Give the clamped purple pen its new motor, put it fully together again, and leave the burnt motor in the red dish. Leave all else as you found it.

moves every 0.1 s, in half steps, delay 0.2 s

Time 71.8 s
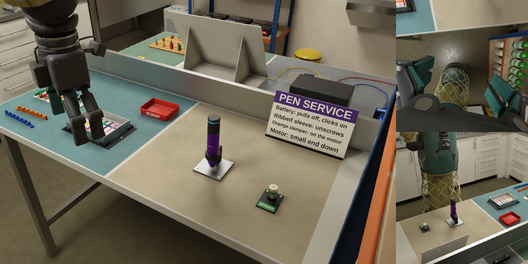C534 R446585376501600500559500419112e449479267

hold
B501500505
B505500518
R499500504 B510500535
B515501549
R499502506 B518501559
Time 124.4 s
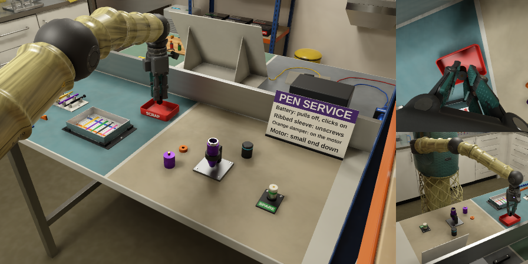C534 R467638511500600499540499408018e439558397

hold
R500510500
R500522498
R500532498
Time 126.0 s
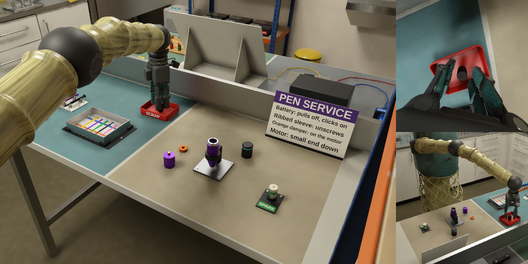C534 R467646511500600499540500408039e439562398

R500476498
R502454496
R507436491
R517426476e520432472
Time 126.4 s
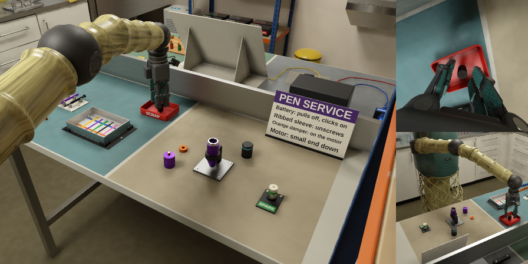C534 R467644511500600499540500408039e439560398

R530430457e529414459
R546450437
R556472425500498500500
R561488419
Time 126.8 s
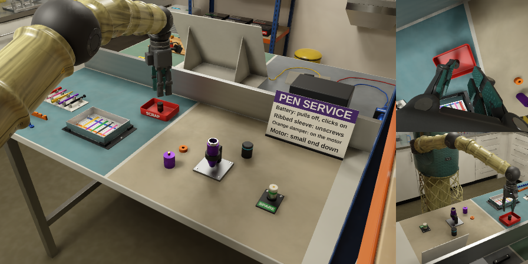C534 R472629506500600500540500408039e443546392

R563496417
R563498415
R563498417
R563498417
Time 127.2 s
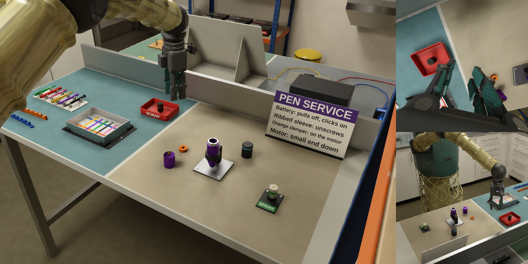C534 R485626488500600500540500409039e452528380

R563498417
R563498415e544466443
R563498417e544470441
R563498417
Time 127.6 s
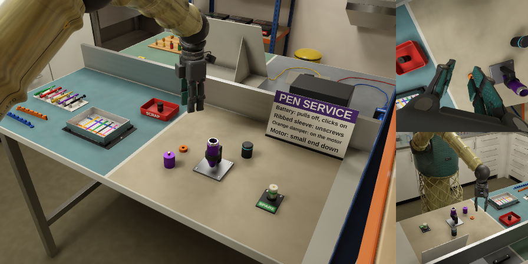C534 R499626470500600500540500409039e461518368

R563498417
R563498417
R563498415
R563498415
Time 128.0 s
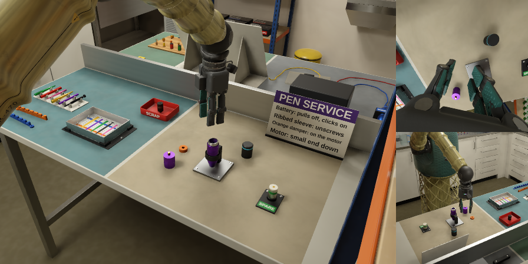C534 R513625451500600500540500409039e470511355

R563500417e538486440
R563498419e538488438
R563500417e534490440
R563500415e532492442
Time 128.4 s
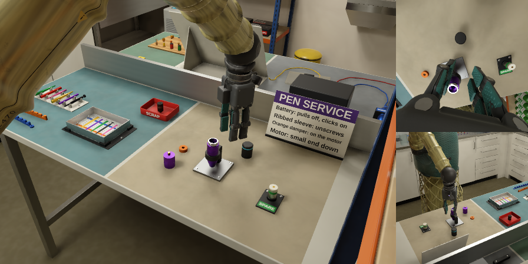C534 R526625435500600500540500408039e478507342

R563502417e532496442
R558514423
R551530430
R537546450500500498500
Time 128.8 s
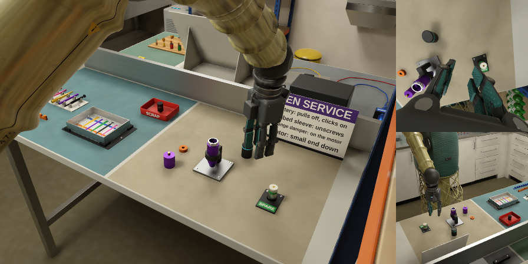C534 R542626414500600500540500409039e486506329

R522556471
R510546487
R501530496
R498512500
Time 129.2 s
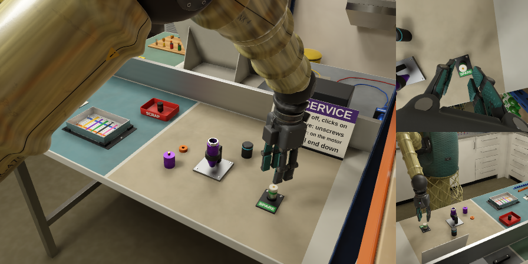C534 R551635402500600500540500409039e492509324

hold
hold
hold
hold
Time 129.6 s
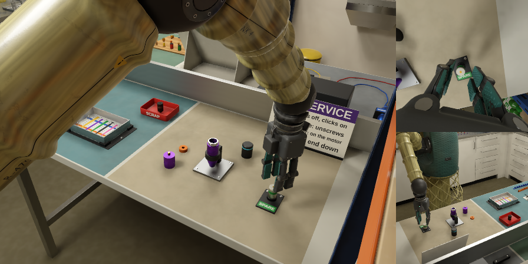C534 R551639402500600500540500409039e493511325

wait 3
R498498502
hold
hold
R498500500
hold
R496506499
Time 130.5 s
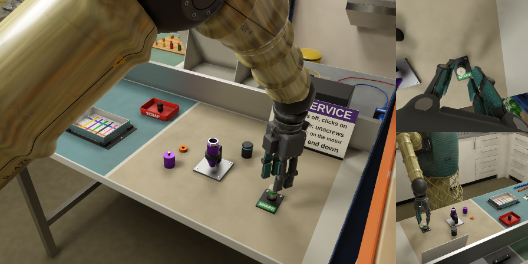C534 R551639402500600500540500409039e493511325

R494514501
R494528501
R496538499e513520506
R498532500
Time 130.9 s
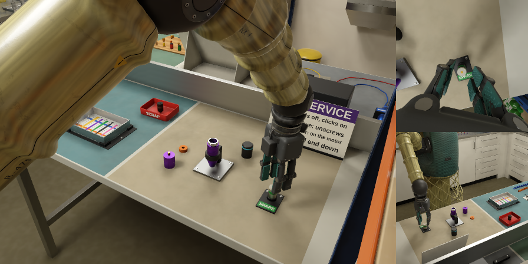C534 R550642402500600500540500409039e493512325

R500520500
R498508502
hold
hold
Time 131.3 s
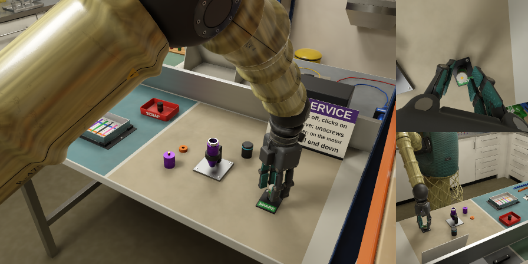C534 R550648402500600500540500408039e495515327

hold
hold
R500498500
hold
R500498498
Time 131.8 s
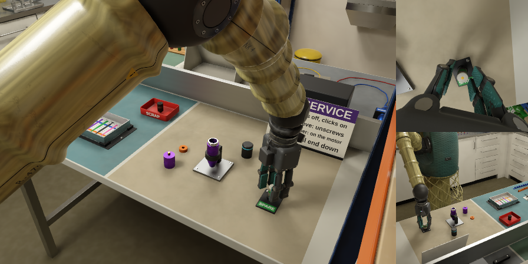C534 R550648402500600500540500409039e495515327

hold
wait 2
R500500502500500500475
hold
hold
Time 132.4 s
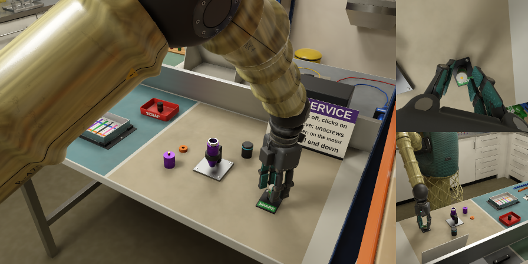C534 R550648402500600500540500409039e495515327

R498498500
hold
hold
R500492500500500500496
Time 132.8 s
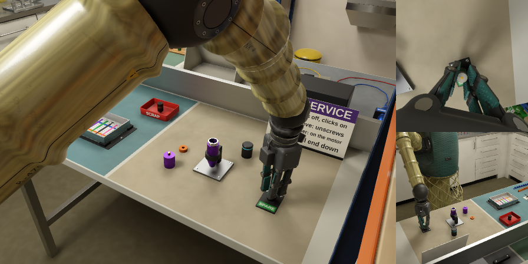C534 R550648402500600500540500409018e495515327

R500482500
R498460500
R498436500
R493414505
R484402512
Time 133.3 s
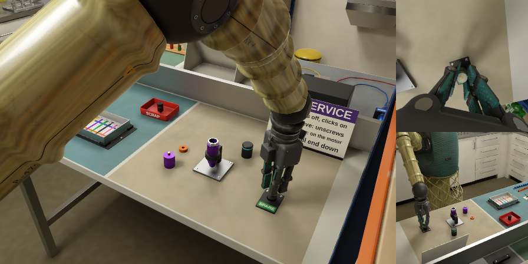C534 R550644402500600500540500409018e494513325

R468408526e465458491
R449428540e463466505
R431454554e459472523
R419478562e459480539
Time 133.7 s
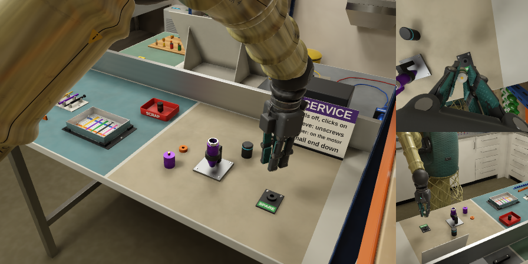C534 R547624405500600501540500408018e488503322

R415492568e460486547
R413500567e459492549
R417504562e462496546
R426506555e469500540
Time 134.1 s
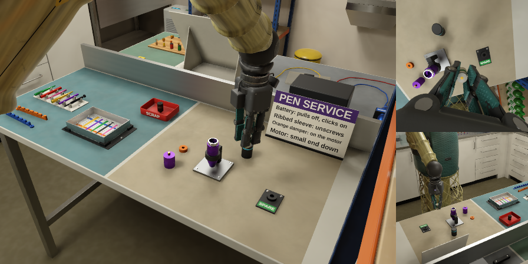C534 R530618418500600500540500408018e478498330

R446508541
R469514524
R487512510
hold
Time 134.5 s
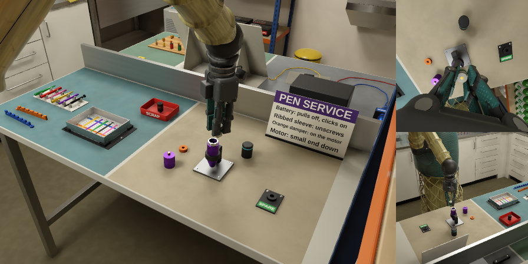C534 R514619430501600500540500408018e471498339

hold
R498498500
hold
hold
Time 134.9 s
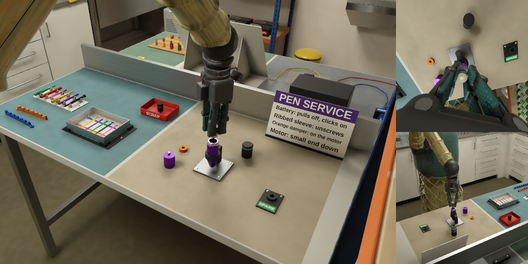C534 R513621431500600500540500408018e470499340

hold
R500502498
R498506498
R498508500
R500510500
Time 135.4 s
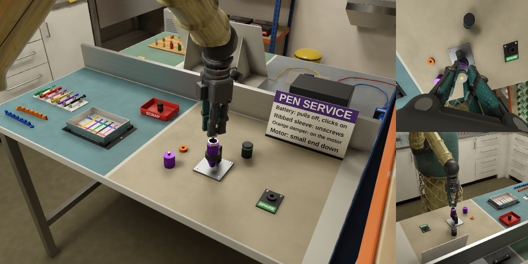C534 R512621431500600500540500408018e470499340

R500510500
R498510500
R498510500
R498510500
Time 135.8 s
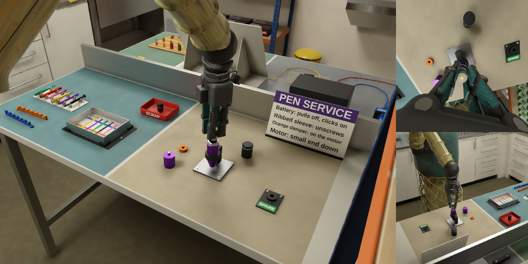C534 R512623431500600500540500408018e471499341

R500510500
R500510500
R500496500
hold
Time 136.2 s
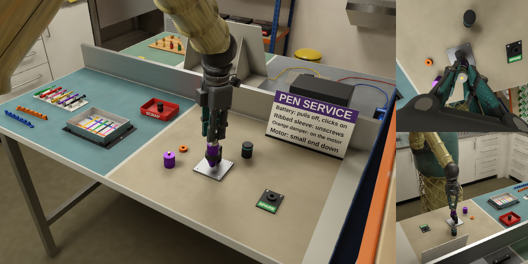C534 R512625431500600500540500408018e471500342

hold
hold
hold
hold
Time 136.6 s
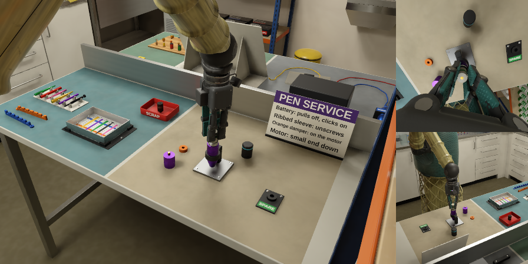C534 R512625431500600500540500408018e471500342

hold
R498500500
hold
R496500499
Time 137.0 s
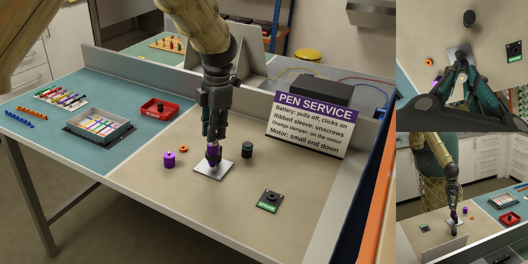C534 R512625431500600500540500408018e471500342

hold
R498500500
R500502500
R500506500
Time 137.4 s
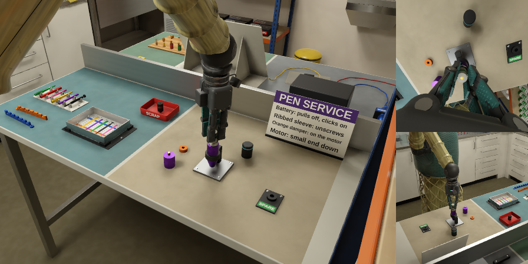C534 R512625431501600500540500408018e470500342

R500510500
R500510500
R498508500
hold
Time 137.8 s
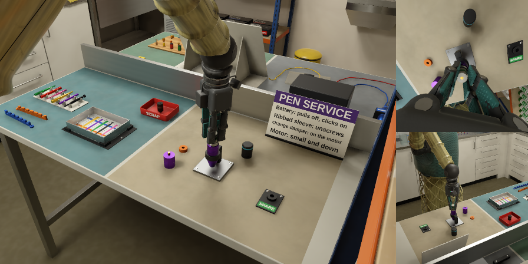C534 R512627431500600500540500408018e471501342

hold
R500500500
hold
hold
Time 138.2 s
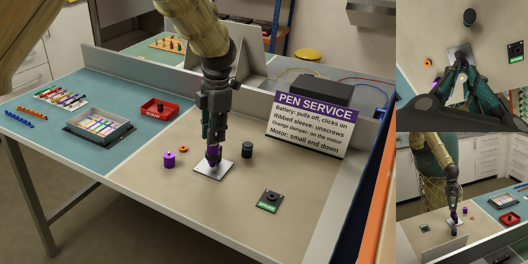C534 R512627431501600500540500408018e471501343

hold
R500500500500500500526
hold
hold
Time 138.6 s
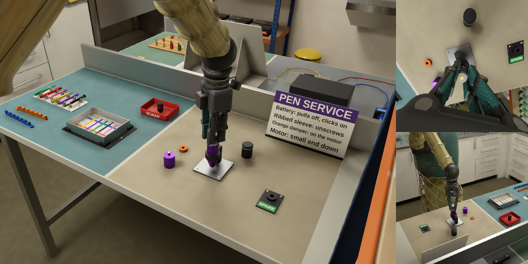C534 R512627431500600500540500408018e471501342

hold
R498496502
R498488502
R498478502
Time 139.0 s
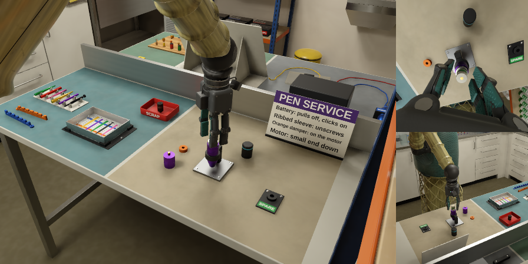C534 R512627431500600500540500408044e471501342

R496462503
R489456511
R470462532
R451476552
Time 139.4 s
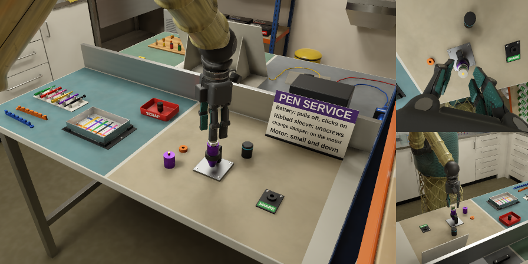C534 R512621432500600500540500408044e470499341

R439494567498500500500
R434510572e471520553
R443536563e481530552
R456562547e487538553
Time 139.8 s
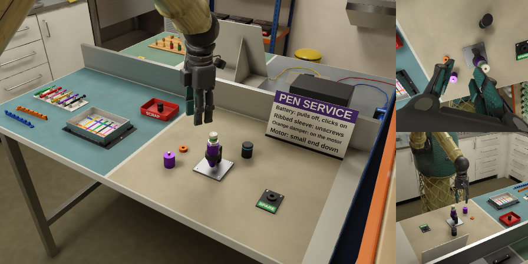C534 R501617444500600500540500408044e463498347

R468586532
R479596520
R489592509
R498574502
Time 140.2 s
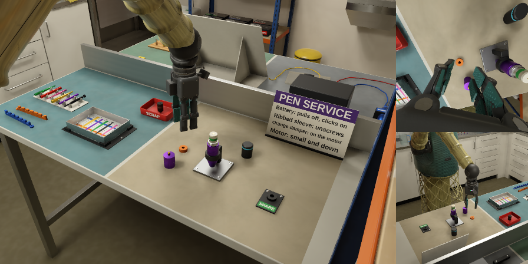C534 R492630453500600499540499408044e459506359

R500550500
R500528500
hold
hold
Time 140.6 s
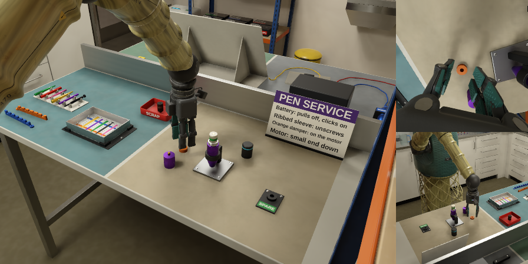C534 R491647454500600500540500408044e460515366

hold
R498500500
hold
hold
hold
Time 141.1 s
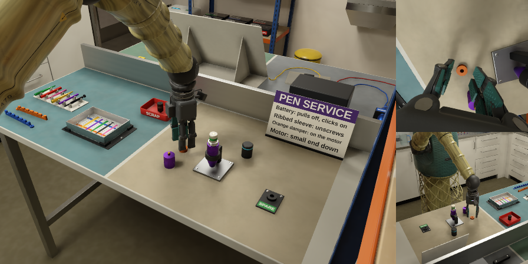C534 R491648454500600500540500408044e461515366

R500510498
R498522498
R498528500
R498526500
R498516500
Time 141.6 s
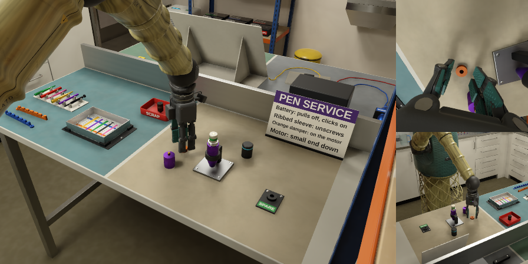C534 R491650454500600500540500408044e461517367

hold
hold
R500498500500500500477
hold
